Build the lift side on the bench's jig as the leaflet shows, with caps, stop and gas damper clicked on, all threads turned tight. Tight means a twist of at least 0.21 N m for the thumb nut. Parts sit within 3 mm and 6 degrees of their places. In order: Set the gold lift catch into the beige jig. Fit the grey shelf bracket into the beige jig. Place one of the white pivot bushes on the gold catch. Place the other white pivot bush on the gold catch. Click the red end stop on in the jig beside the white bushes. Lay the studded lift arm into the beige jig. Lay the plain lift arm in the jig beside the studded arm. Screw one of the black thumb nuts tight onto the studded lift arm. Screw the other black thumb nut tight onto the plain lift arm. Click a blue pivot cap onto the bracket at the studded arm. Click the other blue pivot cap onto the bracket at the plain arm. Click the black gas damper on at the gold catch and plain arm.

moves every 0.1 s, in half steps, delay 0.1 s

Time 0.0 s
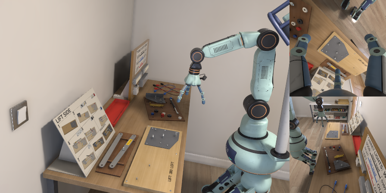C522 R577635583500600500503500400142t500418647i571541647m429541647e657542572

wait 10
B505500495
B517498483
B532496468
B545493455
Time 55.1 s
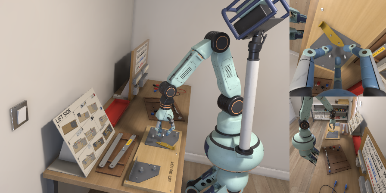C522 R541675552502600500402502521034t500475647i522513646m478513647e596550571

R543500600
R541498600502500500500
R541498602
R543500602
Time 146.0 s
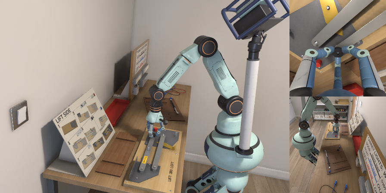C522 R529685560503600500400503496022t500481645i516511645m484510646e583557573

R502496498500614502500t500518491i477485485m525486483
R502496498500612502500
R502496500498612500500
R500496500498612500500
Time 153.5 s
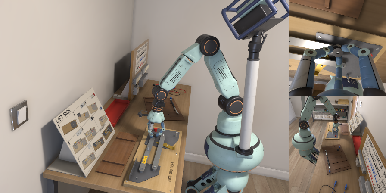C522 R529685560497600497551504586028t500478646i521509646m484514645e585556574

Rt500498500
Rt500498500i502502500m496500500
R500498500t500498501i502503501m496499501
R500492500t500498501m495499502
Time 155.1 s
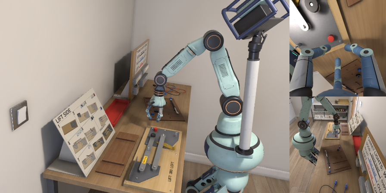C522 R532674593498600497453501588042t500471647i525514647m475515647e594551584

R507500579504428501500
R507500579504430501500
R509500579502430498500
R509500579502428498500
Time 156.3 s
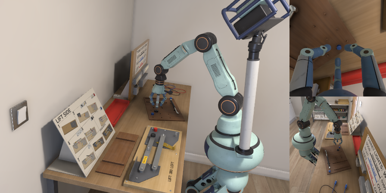C522 R537675644500600499412499452042t500471647i525514647m475515647e590557603

R507538558502448498500
R504540540502464498500
R502536523502478500500
R500526510
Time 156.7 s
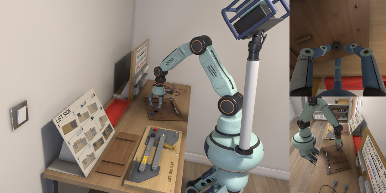C522 R538683655500600499433500426042t500471647i525514647m475515647e586563611

R502516502
hold
hold
hold
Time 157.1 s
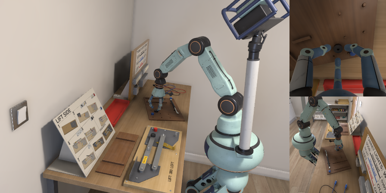C522 R538686656500600500435500424042t500471647i525514647m475515647e585564613

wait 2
R500506498
R500512498
R500518498
R500522498
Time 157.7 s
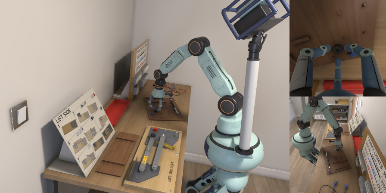C522 R538688656500600500435500424042t500471647i525514647m475515647e584565613

R500518500
R500512500
R500506500
hold
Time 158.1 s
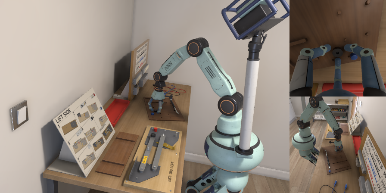C522 R538691656500600500435500424042t500471647i525514647m475515647e583567615

hold
Rt500511500i491495500m510494500
Rt500503499i496498499m504497499
Rt500503500i497498500m503498500
Rt500505500i496497500m504497500
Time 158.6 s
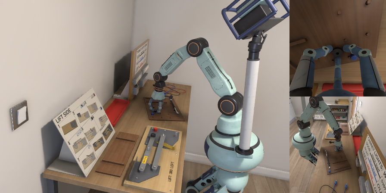C522 R538691656500600500435500424030t500477646i520512647m480512647e583567615

Rt500504500i497498500m504498500
Rt500505500i496498500m504498500
Rt500503499i495498498m505497498
Rt500508496i489494494m511494494
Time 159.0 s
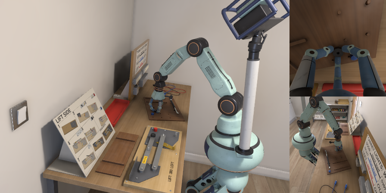C522 R538691656500600500435500424026t500479647i518510647m482511647e583567615

Rt500512494i484490491m517490491
Rm516491491
Ri485491492
hold
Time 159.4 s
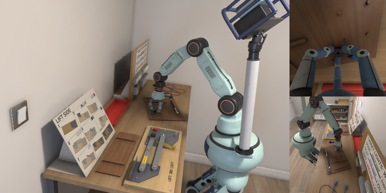C522 R538691656500600500435500424023t500481646i517510646m483509646e583567615

hold
R500492500
R500482500
R500466498500498500500
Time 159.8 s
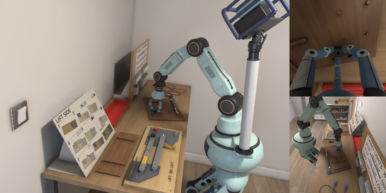C522 R538691656500600500435500424023t500481646i517509646m483509646e583566614

R500454492500494500500
R500448478500486500500
R502448460500474500500
R504456438500458500500
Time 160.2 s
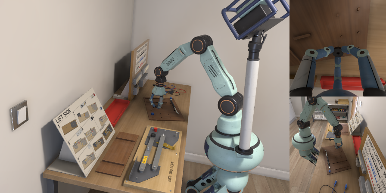C522 R538680652500600500441500420023t500481646i517509646m483509646e587562610

R504470417498446500500
R505484405498436498500
R506494397500430498500
R505498393500428500500
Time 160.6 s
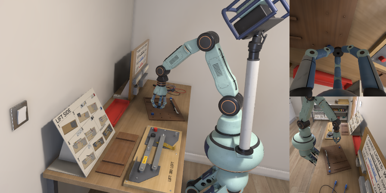C522 R539675634500600500479500402023t500481646i517509646m483509646e592555600

R505498391498428500500
R507500393498428500500
R507500393498428500500
R505500393498428500500
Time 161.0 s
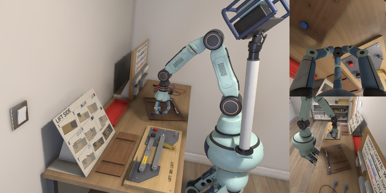C522 R541675611500600501533501406023t500481646i517509646m483509646e597550590

R505500391498428500500
R505500391498428500500
R505500393498428500500
R506504397498432500500
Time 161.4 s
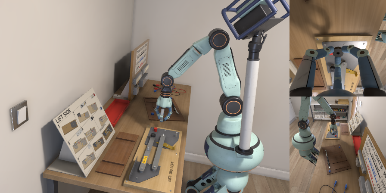C522 R542674587500600501577501436023t500481646i517509646m483509646e601548583

R505510401498434500500
R504516417498444500500
R503522435498458500500
R500520461496474499500
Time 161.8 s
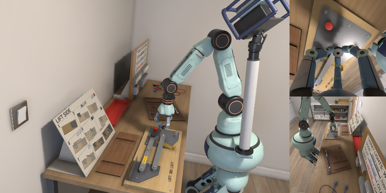C522 R544677568500600501597500477023t500481646i517509646m483509646e600548578

R500516482498488500500i484492492m515493493
R499508494498496500500
R500502498
hold
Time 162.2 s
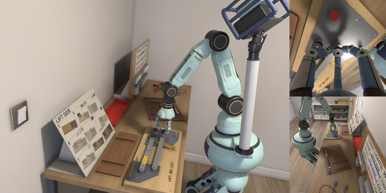C522 R544680564500600500599500486023t500481646i517510646m483510646e597549576

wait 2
R500502500
R500504502
R500506502
R500508500
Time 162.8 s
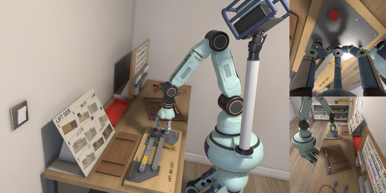C522 R544680564500600500599500486023t500481646i517510646m483510646e596549576

R500510500
R500510500
R500510500
R500510500
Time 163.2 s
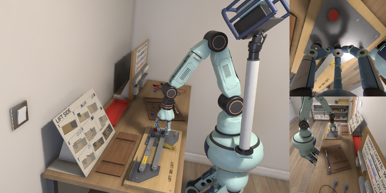C522 R544682564500600500599500486023t500481646i517510646m483510646e595550576

R500510500
R500510500
R502508500
R500500500
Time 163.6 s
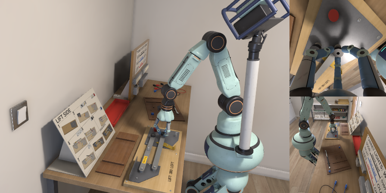C522 R544684564500600500599500486023t500481646i517510646m483510646e593551576

hold
hold
hold
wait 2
R502500498500546500500t500513494i482489490m518491490
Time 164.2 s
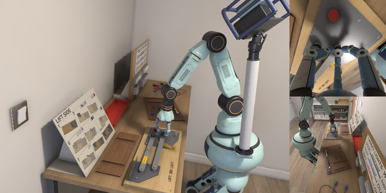C522 R544684564500600500599500486023t500481646i517510646m483510646e593551576

R502500498500592500500t500518491i476486485m524488485
R502502500500610500500t500519490i475486484m524487484
R504502501500610500500i474487484
R504500501500612500500i474488484m523486485
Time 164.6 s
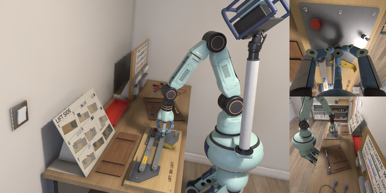C522 R544684564500600500571500429022t500481646i518508646m484510646e594551576

R504500499500612500500i474490484
R504500499500610500500m522484485
R504500499500610500500
R502500498500612500500
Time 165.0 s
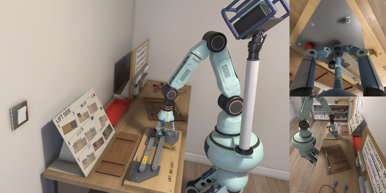C522 R544684564499600500495500400022t500481646i517507645m484510646e594551576

R502500500500612500500i475491485
R502500500498610500500
R502500500498612500500
R502500500500612500500
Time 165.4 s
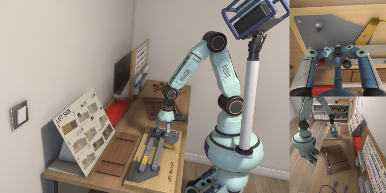C522 R544684564500600500423499436022t500481645i517508645m483511646e594551576

R502500500500610500500
R502500500500610500500i474491485m523483484
R502500500500612500500
R502500500500610500500
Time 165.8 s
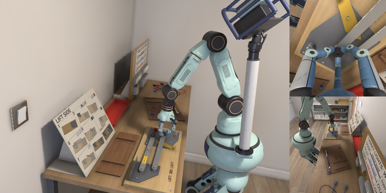C522 R544684564500600500400500503022t500482645i517508645m484511646e594551575

R502500500500610500500
R502500502500612500500
R502500502500612500500
R502500502500612500500
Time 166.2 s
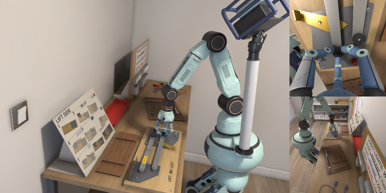C522 R544684564500600500435500576022t500482645i517508645m484511646e594551575

R504500503500612500500
R504500503500610500500i473492484m522482484
R504500503500610500500
R504500501500612500500
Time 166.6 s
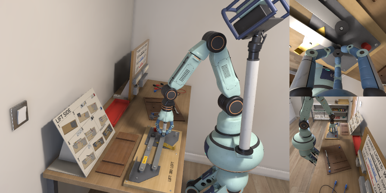C522 R544684564500600500522500598022t500481645i517508645m484510646e593551575

R504500501500612500500
R504500501500612500500
R504500503500602500500t500514493i479494489m518486489
R504500501500560500500t500505498i492498497m506495497
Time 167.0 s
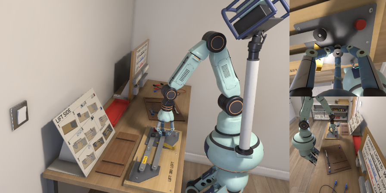C522 R544684564500600500587500550022t500481645i517508645m484510646e593551576

R504500499500510500500t500499500i501501500m499500500
R504500499502454498500t500497500i502504500m496501500
R502502500502410498500t500496500i503505500m495502500
R502502500500390500500m496502500
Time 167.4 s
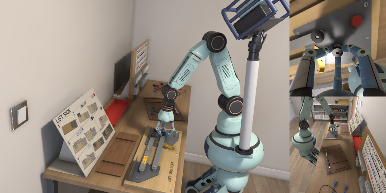C522 R544684564500600500588500547027t500478646i520507646m482511646e594551575

R500500500498388500500
R500498500500388500500t500498500i502502500m497501500
R500500500500388500500i502502501
R500500500500388500500t500498501m498501501
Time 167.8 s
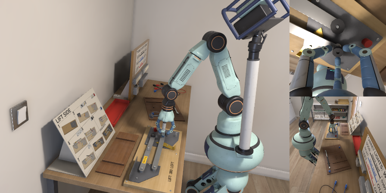C522 R544684564500600500514500599035t500475646i522512646m478513646e594551575

R500500500500388500500
R500500500500390500500i501501500
R500500500500388500500
R500500500500388500500
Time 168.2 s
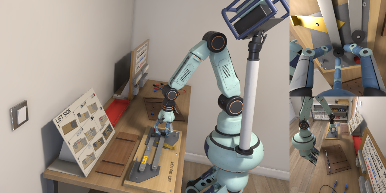C522 R544684564499600500436499577038t500473647i524513646m476514647e594551575

R500500500500388498500
R500500500500388498500
R498500500500388500500
R500500500500388500500
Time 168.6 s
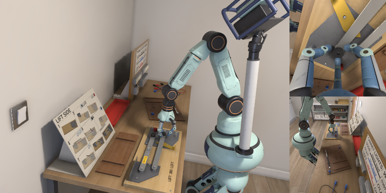C522 R544684564500600500400500504039t500473647i524513646m476514647e594551575

R500500500500388500500
R500500500500388500500
R500500500500390500500
R500500500500390498500
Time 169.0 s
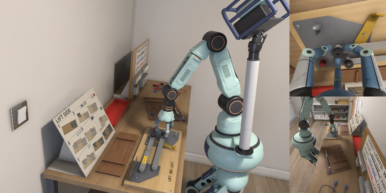C522 R544684564499600500430499428039t500473647i524513646m476514647e594551576

R500500500500388498500
R500500500500388500500
R500500500500388500500
R500500500500390500500
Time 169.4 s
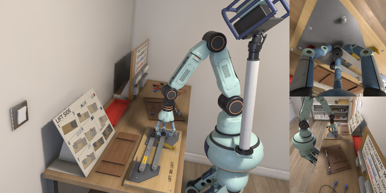C522 R544684564500600500506500400039t500473647i524513646m476514647e594551576

R500500500500390500500
R500500500500388500500
R500500500500388500500t500506500i496498501m505497500
R500500500500388500500
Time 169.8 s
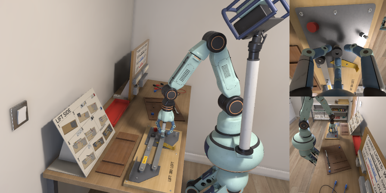C522 R544684564500600500571500430039t500473647i524513646m476514647e593551576

R500500500500396500500t500506500i496498500m505497500
R500500500500434500500t500501500i494497500m505497500
R500500498500476500500t500505498i495498498m504498498
Rt500512494i487492493m513492493
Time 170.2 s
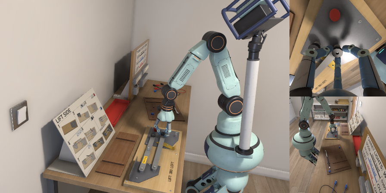C522 R544684564500600500600500493027t500477647i519511647m482510647e593551576

R502500500t500519491i481489488m520489488
R502500502500508500500t500515493i484491491m516491491
R502498500500548500500t500516492i483490490m517491490
R502498500500590500500t500518491i481489488m520489488
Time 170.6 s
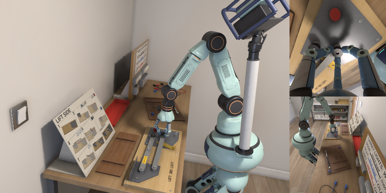C522 R544684564500600500599500487023t500479646i517509645m484509646e593551575

R502500502500610500500t500520490i477489486m520487487
R504498503500608500500t500521489i474491485m519484486
R502498500500582500500t500517491i477497489m515482488
R502498498500554500500t500519490i475499488m515477486
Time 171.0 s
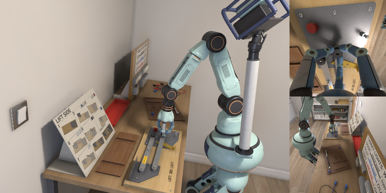C522 R544684565500600500569500428022t500481646i518502644m488515645e593551576

R502498498500542500500i473500487m515475486
R502498498500540500500i473501487m514474485
R500500500500490500500i472502487m514473485
Ri472503487m514472485
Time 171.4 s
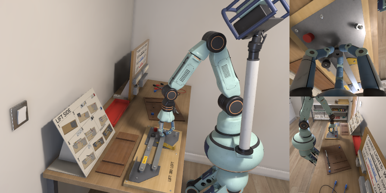C522 R544684565500600500541500409022t500481645i518502644m488515645e593551576

hold
Rt501519490i473502487m515472484
hold
Rt500513494i481501492m511481490
Rt500503499i496500499m503495499
Rt500498500i501501500m499501500
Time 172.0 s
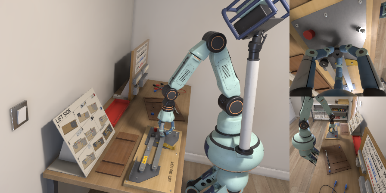C522 R544684565500600500552500414022t500481646i517504644m486514645e593551576

Rt500496500i503502500m497501500
Rt500495500i504504500m494501500
Rt500494501i505507501m492500501
Rt500496501i504509502m494499501
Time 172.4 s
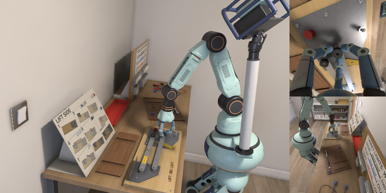C522 R544684565500600500551500414031t500476646i521506645m482516645e593551576

Rm496498501
R502500500500514500500i501503501
R500498500500552500500i500501500
R500498500500586500500
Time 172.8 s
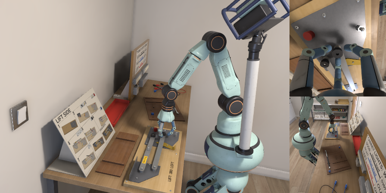C522 R544684565500600500543500410038t500473647i524513647m477514647e593551576

R500498500500600500500m499500500
R500500500500602500500
R500500500500604500500
R500498500500604500500
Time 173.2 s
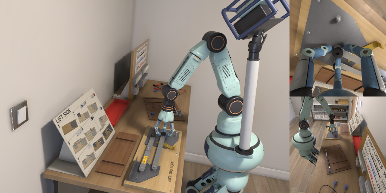C522 R544684565500600500480500402038t500473647i524513646m476514647e594551576

R500498500500602500500
R500498500500602500500
R500498500500602500500
R500498500500590500500
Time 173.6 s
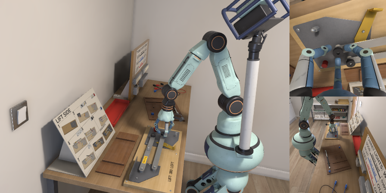C522 R544684564500600500418500443039t500473647i524513646m476514647e594551575

R500500500500552500500
hold
hold
Rt500505500i496498500m504497500
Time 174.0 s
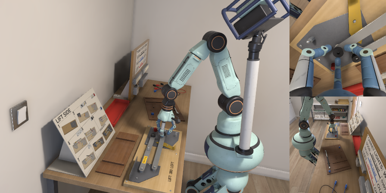C522 R544684564500600500402500482039t500473647i524513646m476514647e594551575

hold
Rt500505500i496498500m504497500
Rt500505500i496498500m505497500
Ri496498500
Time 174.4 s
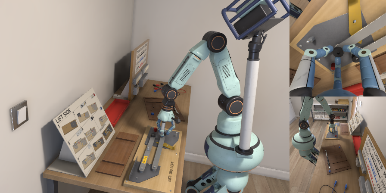C522 R544684564500600500402500482030t500478647i520512646m480512647e594551575

Rt500503499i497499499m503498499
Rt500512494i485492492m515492492
Rt500520489i476486485m524486484
R500500500500488500500
R500498500500452500500i477487485m524486484
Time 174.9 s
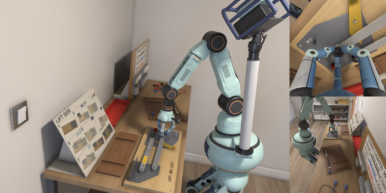C522 R544684564500600500402500482023t500482646i517510646m483510646e594551575

R500498500500418500500t500520489i476486484m526487483
R500498500500402500500i476483483m528488483
R500498500500400500500t500520489i478480483m530492482
R498498500500400500500i481476484m532496483
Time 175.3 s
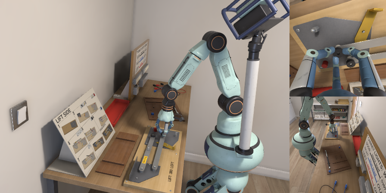C522 R544684565500600500417500444022t500483645i514514645m481504645e594551575

R498496500500400500500t500518490i485473485m532501484
R498496498500400500500i487472486m532503485
R500498498500400500500t500517491i486473485m531503485
R502498498500400500500
